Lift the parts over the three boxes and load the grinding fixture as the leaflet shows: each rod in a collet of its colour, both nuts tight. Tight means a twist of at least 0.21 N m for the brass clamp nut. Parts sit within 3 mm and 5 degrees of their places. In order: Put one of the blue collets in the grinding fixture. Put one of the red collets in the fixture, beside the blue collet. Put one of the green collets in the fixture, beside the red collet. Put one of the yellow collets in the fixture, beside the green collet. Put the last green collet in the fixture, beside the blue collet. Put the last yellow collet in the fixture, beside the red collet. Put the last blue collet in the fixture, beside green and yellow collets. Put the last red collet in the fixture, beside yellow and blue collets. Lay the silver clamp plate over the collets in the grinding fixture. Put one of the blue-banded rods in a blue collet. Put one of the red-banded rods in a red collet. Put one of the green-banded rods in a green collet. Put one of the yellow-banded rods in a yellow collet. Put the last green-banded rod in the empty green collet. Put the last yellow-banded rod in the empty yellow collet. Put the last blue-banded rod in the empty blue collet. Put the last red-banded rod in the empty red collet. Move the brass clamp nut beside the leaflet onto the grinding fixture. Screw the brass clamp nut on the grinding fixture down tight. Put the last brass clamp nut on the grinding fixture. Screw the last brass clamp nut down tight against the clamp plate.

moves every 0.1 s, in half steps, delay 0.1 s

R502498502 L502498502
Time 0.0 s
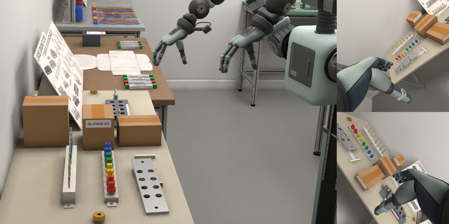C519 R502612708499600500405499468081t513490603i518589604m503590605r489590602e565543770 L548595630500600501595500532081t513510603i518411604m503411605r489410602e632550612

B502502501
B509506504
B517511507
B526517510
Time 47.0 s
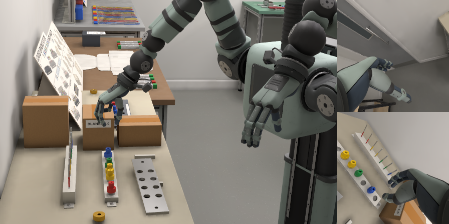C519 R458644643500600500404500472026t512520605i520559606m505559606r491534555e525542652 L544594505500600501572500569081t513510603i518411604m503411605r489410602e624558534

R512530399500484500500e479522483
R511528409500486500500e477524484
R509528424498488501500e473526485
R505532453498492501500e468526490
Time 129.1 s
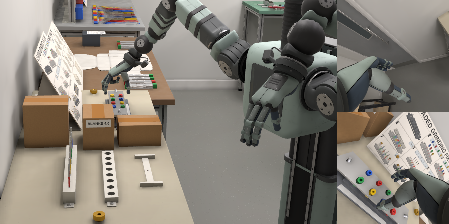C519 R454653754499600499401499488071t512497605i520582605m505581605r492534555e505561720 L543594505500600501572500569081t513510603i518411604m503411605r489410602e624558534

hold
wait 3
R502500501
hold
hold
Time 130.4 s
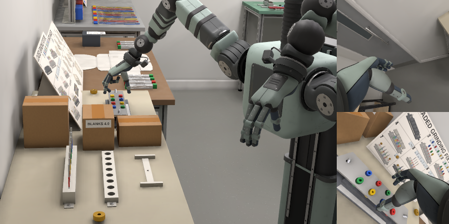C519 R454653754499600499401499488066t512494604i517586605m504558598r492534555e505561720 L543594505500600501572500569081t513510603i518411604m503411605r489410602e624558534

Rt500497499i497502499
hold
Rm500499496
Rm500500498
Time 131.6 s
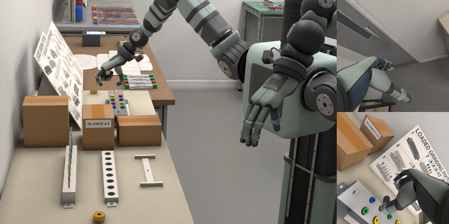C519 R448641732496600499401496486029t513512591i513570593m505537562r492534555e506551704 L543594505500600501572500569081t513510603i518411604m503411605r489410602e624558534

R480452408499496502500t501510499i501490499
R480458408t501508500i501489500
R479468406501498502500i501495500
R478476402499498504500i501495500
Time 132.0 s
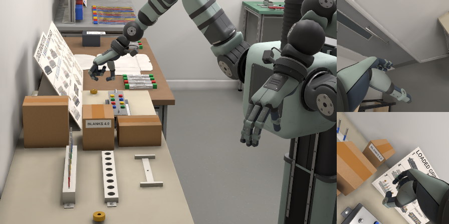C519 R444632712495600498401494485012t514523591i514558592m505537562r492534555e509544688 L544594505500600501572500569081t513510603i518411604m503411605r489410602e624558534

R478482400499496504500t500499500i501497499
R479490400t500504497i502488495m500500498r500500499
R478496400499498504500t500498499i500498500m500500501r500500501
R477498398499498504500t500501500m500500501
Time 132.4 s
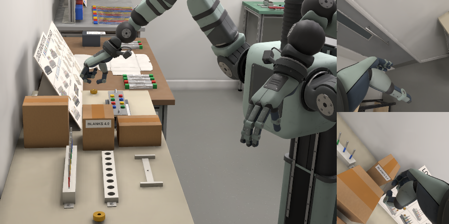C519 R439629691492600498402492483005t514525590i516550589m505537561r492534555e512542673 L544594505500600501572500569081t513510603i518411604m503411605r489410602e624558534

R477502398499496504500t501505499i500497500m500500501r500500499
R478510400499496504500t500501501i499502501r500499500
R479522404r500499500e498530434
R480536408499498502500r500500501
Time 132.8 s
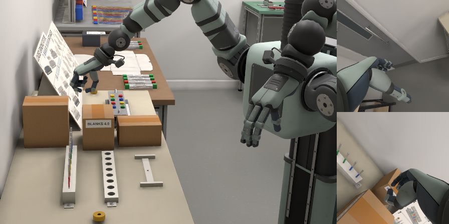C519 R434630671490599498402489481003t515528590i515550590m505536562r492534555e514545659 L544594505500600501572500569081t513510603i518411604m503411605r489410602e624558534

R482546416499498504500
R483550426
R488548445499498502500
R494542473
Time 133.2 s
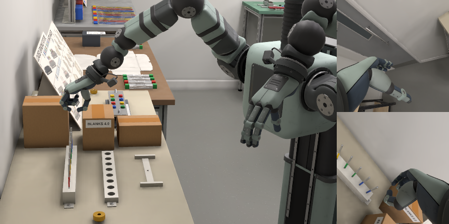C519 R429639652488599497403488479007t514526591i515553592m505536562r492534556e512553647 L544594505500600501572500569081t513510603i518411604m503411605r489410602e624558534

R500532492
hold
hold
hold
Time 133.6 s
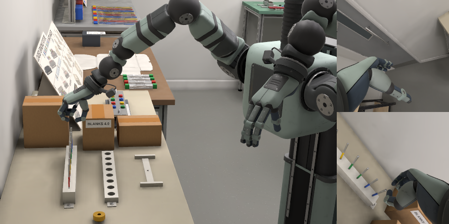C519 R429646648487599497403487479007t514525591i515553592m505536562r492534556e510557645 L544594505500600501572500569081t513510603i518411604m503411605r489410602e624558534

hold
hold
R501500504
R500500506
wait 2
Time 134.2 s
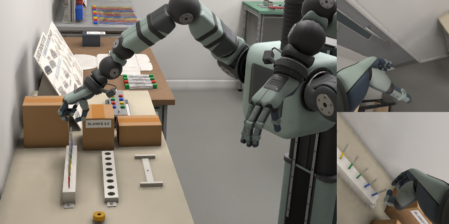C519 R429646649487599497403487479007t514525591i515553592m505536562r492534556e510557645 L544594505500600501572500569081t513510603i518411604m503411605r489410602e624558534

hold
R496518501
R492536500
R492542502
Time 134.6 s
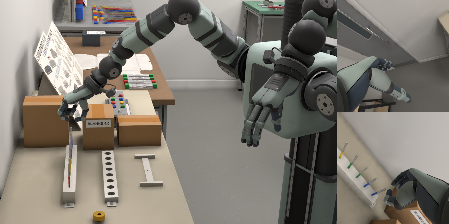C519 R428646649487599497403487479007t514525591i515553592m505536562r492534556e509558645 L544594505500600501572500569081t513510603i518411604m503411605r489410602e624558534

R497534503
R501520502
hold
hold
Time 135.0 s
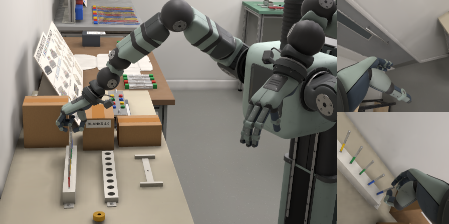C519 R427654648487599497403487479007t514525591i515553592m505536562r492534556e505563645 L543594505500600501572500569081t513510603i518411604m503411605r489410602e624558534

hold
Rt500503500i500498500
Rt500506500i500495500
hold
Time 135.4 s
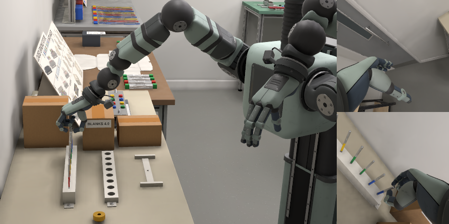C519 R427654648487599497403487479006t514526591i515553592m505536562r492534556e505563645 L544594505500600501572500569081t513510603i518411604m503411605r489410602e624558534

Ri500495500
Rt500502500i500495500
Rt500502500i500495500
Rt500499499i500499499
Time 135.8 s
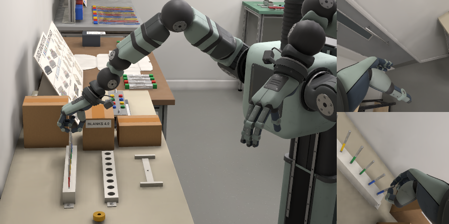C519 R427654648487599497403487479000t514531591i515548592m505536562r492534556e505563645 L544594505500600501572500569081t513510603i518411604m503411605r489410602e624558534

Ri500499498m500500499r500500498
Rt501502498i501498498m500500498
Rr500500498
Ri500498500m500500498r500500498
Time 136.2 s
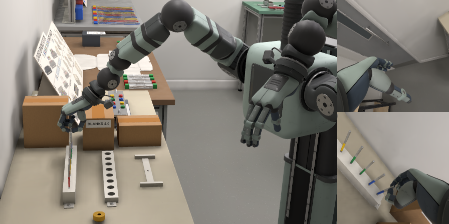C519 R427654648487599497403487479000t514530590i516547591m505536561r492534554e505563645 L544594505500600501572500569081t513510603i518411604m503411605r489410602e624558534

hold
Rt500502500
R501494504
R503476503
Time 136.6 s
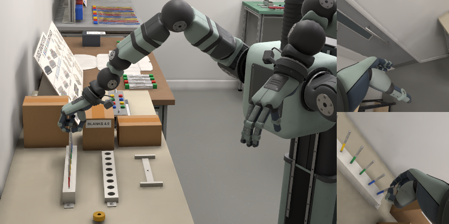C519 R427654648487599497403487479000t515531590i515546592m505536560r492534553e505563645 L544594505500600501572500569081t513510603i518411604m503411605r489410602e624558534

R504454505
R504438505
R502428508e528468504
R508420527500504500500
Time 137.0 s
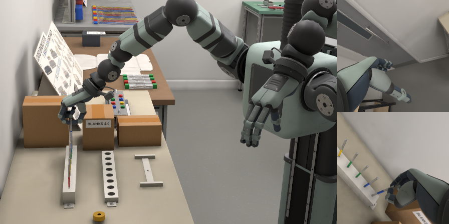C519 R427646649487599497403487479000t515531591i515546592m505536559r492534552e508558646 L544594505500600501572500569081t513510603i518411604m503411605r489410602e624558534

R514416548500508500500
R517418566500508500500
R520422577500508500500
R524438589500512500500
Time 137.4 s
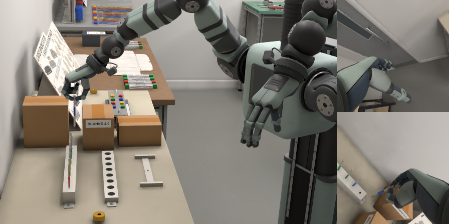C519 R430629658487599498402486483000t515531591i515546592m505536559r492534552e516548650 L544594505500600501572500569081t513510603i518411604m503411605r489410602e624558534

R526456599500514500500
R528476604500516500500
R529492608500516500500
R530500610500516500500
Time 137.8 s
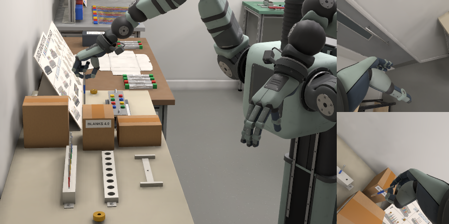C519 R434619675486599498401486491000t515531591i515546592m505536559r492534552e520541659 L544594505500600501572500569081t513510603i518411604m503411605r489410602e624558534

R530506610500516500500
R530512610500516500500
R529518608500516500500e481500551
R528524604502516499500
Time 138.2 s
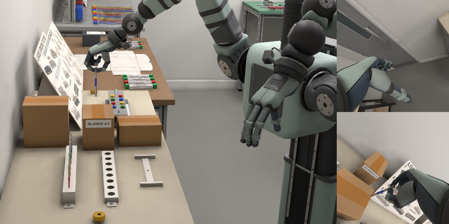C519 R440620698486599500401486503000t515531591i515546592m505536559r492534552e519538671 L544594505500600501572500569081t513510603i518411604m503411605r489410602e624558534

R528530604502516499500
R530532604500514500500
R529534602500514500500
R526540590500514500500
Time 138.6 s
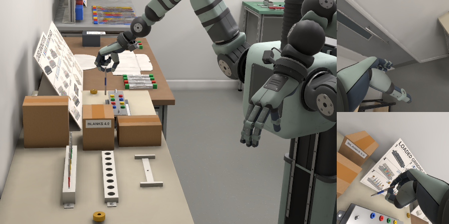C519 R447627723486599502402486516000t515531591i515546592m505536559r492534552e515540684 L543594505500600501572500569081t513510603i518411604m503411605r489410602e624558534

R520544571501512502500
R513546544
R507542517
R503526503
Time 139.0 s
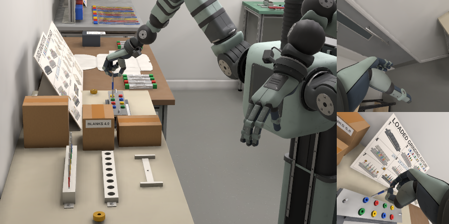C519 R451636739486599503404486523000t515531591i515546592m505536559r492534552e511544697 L544594506500600501572500569081t513510603i518411604m503411605r489410602e624558534

hold
hold
hold
hold
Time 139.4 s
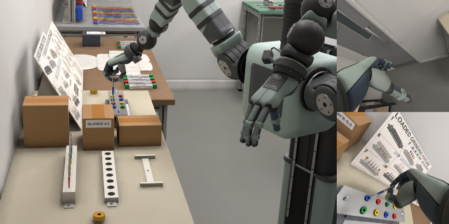C519 R451640739486599503404486523000t515531591i515546592m505536559r492534552e509546698 L543594505500600501572500569081t513510603i518411604m503411605r489410602e624558534

hold
R504498499
hold
R502498499
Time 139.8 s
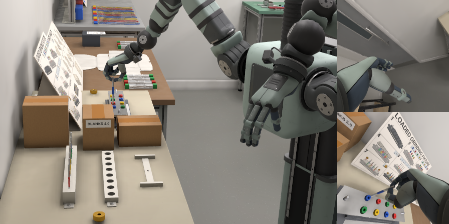C519 R451640739486599503404486523000t515531591i515546592m505536559r492534552e509546698 L543594505500600501572500569081t513510603i518411604m503411605r489410602e624558534

hold
hold
R506502498
R509504495
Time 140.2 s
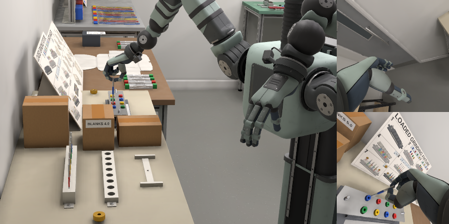C519 R451639739486599503404486523000t515531591i515546592m505536559r492534552e509545698 L543594505500600501572500569081t513510603i518411604m503411605r489410602e624558534

R508504498
R504504499
hold
hold
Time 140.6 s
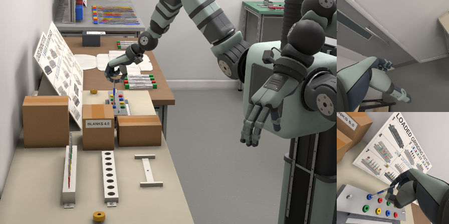C519 R452641738486599503404486523000t515531591i515546592m505536559r492534552e509546698 L544594505500600501572500569081t513510603i518411604m503411605r489410602e624558534

hold
R502504501
R501508502
R501510502
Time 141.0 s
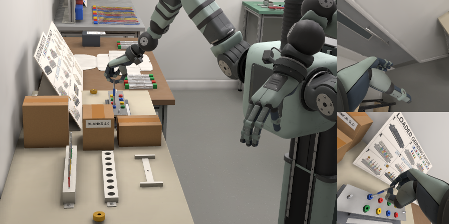C519 R452641738486599503404486523000t515531591i515546592m505536559r492534552e509546698 L543594505500600501572500569081t513510603i518411604m503411605r489410602e624558534

R501508502
R502504501
hold
hold
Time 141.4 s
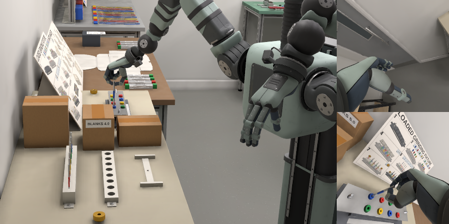C519 R452643738486599503404486523000t515531591i515546592m505536559r492534552e508547699 L543594505500600501572500569081t513510603i518411604m503411605r489410602e624558534

hold
R502510501
R502522501
R501526502
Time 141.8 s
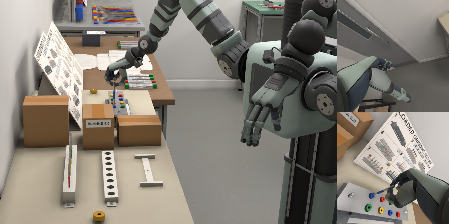C519 R452645738486599503404486523000t515531591i515546592m505536559r492534552e508547700 L544594505500600501572500569081t513510603i518411604m503411605r489410602e624558534

R500524500
hold
R502504501
R504500501
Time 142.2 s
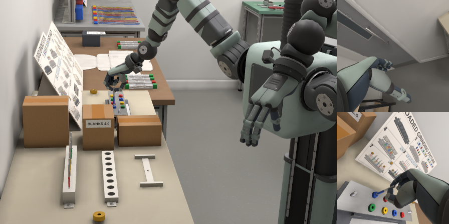C519 R452649738486599503404486523000t515531591i515546592m505536559r492534552e505550701 L543594505500600501572500569081t513510603i518411604m503411605r489410602e624558534

hold
Rt500501499
Rt500501500i500499500
Rt500499500i500501500
hold
Rt500499500i500501500
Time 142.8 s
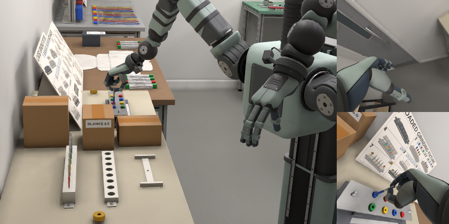C519 R452649738486599503404486523000t514530591i515547592m505536559r492534552e505550702 L543594505500600501572500569081t513510603i518411604m503411605r489410602e624558534

Rt500498500i500501500
Rt500496500i499503500
Rt500495500i499506500m500500501r500500501
Rt500497500m500500502r500500502
hold
Rm500500502r500500502
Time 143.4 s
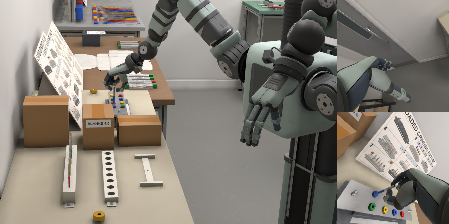C519 R452649738486599503404486523006t514526591i515552592m505536560r492534553e505550702 L543594505500600501572500569081t513510603i518411604m503411605r489410602e624558534

hold
Ri500500499
hold
R502496499
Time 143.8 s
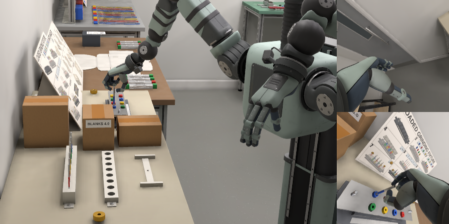C519 R452649738486599503404486523007t514525591i515554592m505536562r492534555e505550702 L543594505500600501572500569081t513510603i518411604m503411605r489410602e624558534

R501480496
R500464485
R497472455500494500500
R494488423500488500500
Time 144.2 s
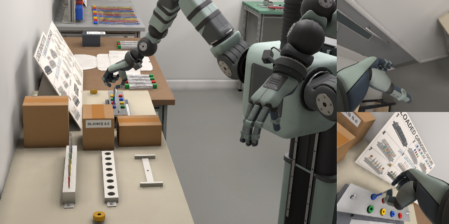C519 R452644736486599503404486523007t514525591i515554591m505536562r492534555e507548699 L543594506500600500572500569081t513510603i518411604m503411605r489410602e624558534

R491498405500486500500
R490500399500486500500
R490500395499486498500
R490498395500486500500
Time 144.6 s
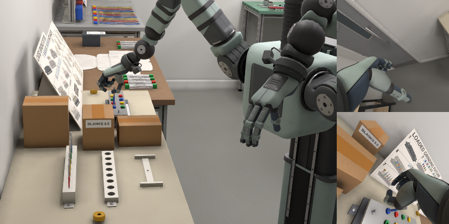C519 R449644715486599502402486513007t514525591i515554591m505536562r492534555e508545687 L543594505500600501572500569081t513510603i518411604m503411605r489410602e624558534

R490498395500486500500
R491500396500486500500e508506421
R491500396498486501500e511510422
R489500397498486499500
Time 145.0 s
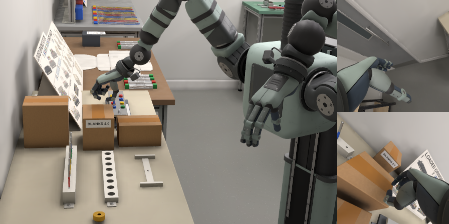C519 R447644692486599501401486502007t514525591i515554591m505536562r492534555e509545671 L544594505500600501572500569081t513510603i518411604m503411605r489410602e624558534

R489500395499486498500
R489500397500486500500
R491500396500484500500
R489498397500482500500
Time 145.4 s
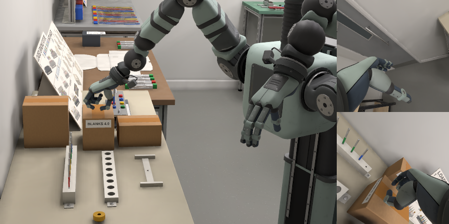C519 R444644669487599499401487492007t514525591i515554591m505536562r492534555e514547656 L544594505500600501572500569081t513510603i518411604m503411605r489410602e624558534

R490500399500484500500e515504473
R489500397498486501500e509496495
R490498399498488501500e502498501
R490498399498488501500e500506492
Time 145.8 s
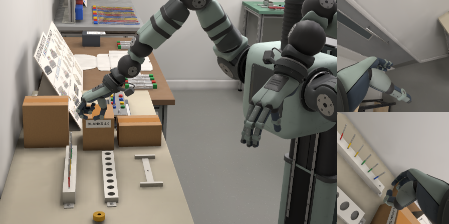C519 R442644647487599497403487481007t514525591i515554591m505536562r492534555e517548649 L544594505500600501572500569081t513510603i518411604m503411605r489410602e624558534

R489498397500486500500e494512487
R489500395500486500500e490516486
R489500397498486501500e488522481
R490500399498486501500e483524484
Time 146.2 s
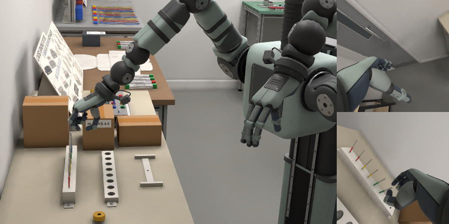C519 R439644624488599496405487471007t514525591i515554591m505536562r492534555e517550647 L544594505500600501572500569081t513510603i518411604m503411605r489410602e624558534

R490500399500486500500e482530480
R488498399500486500500e484536473
R490500409500486500500e480536481
R492504421498486501500e475534486
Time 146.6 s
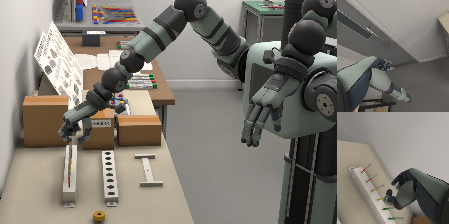C519 R437644602488599495409487461007t514525591i515554591m505536562r492534555e514555643 L544594505500600501572500569081t513510603i518411604m503411605r489410602e624558534

R493516454e480532487
R498528480
R501520496
R502506499
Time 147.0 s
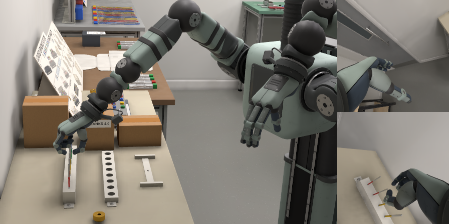C519 R436648592489599494410487457007t514525591i515554591m505536562r492534555e510562640 L544594505500600501572500569081t513510603i518411604m503411605r489410602e624558534

hold
hold
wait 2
R499498504
R500498506
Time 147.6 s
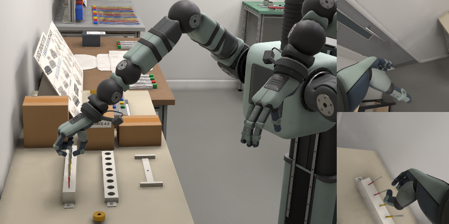C519 R436649592488599494410487457007t514525591i515554591m505536562r492534555e510562639 L544594505500600501572500569081t513510603i518411604m503411605r489410602e624558534

R500498506
hold
hold
hold
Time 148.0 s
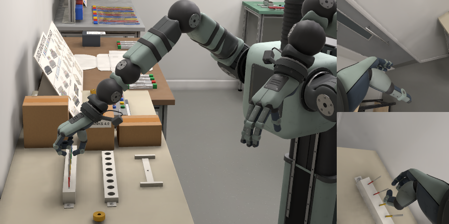C519 R436649592488599494410487457007t514525591i515554591m505536562r492534555e510562640 L544594505500600501572500569081t513510603i518411604m503411605r489410602e624558534

R498512501
R496524499
R496528501
R499522502
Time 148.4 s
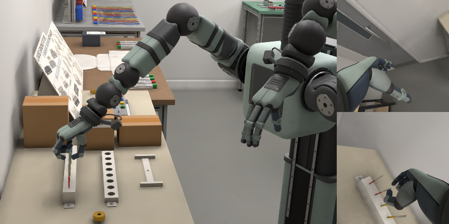C519 R435652592488599494410487457007t514525591i515554591m505536562r492534555e509564639 L544594505500600501572500569081t513510603i518411604m503411605r489410602e624558534

R501512504
hold
hold
hold
